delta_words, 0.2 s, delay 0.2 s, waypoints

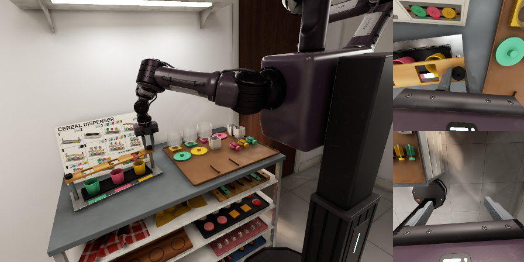R 620 145 1124, 0 100 0, 86 0 52, 110. L -273 415 905, 0 100 0, 90 0 43, 27. Base. Camera 1355, -3 36 93, 100 8 0

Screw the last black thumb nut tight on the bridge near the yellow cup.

R right 0 tipaway 0 L right 1 near 1 cw 49 close 27 B500500500
